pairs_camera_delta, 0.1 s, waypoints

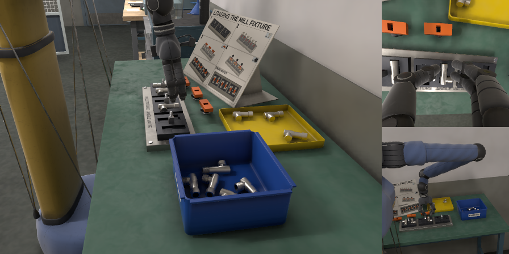R -46 -107 973, 15 90 42, 18 39 -90, 24, tips 0 -23 176, 15 24 178, -15 23 178. Base. Camera 456, 0 -88 -47

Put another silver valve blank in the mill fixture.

position x=+19 y=-3 z=-3 rotation rx=-0.2 ry=+0.1 rz=+0.1 grip=+8 thumb thumb_x=+0 thumb_y=-6 thumb_z=+0 index index_x=+0 index_y=+5 index_z=+0 middle middle_x=+0 middle_y=+6 middle_z=+0 | base forward=+0 left=+0 turn_left=+0.0
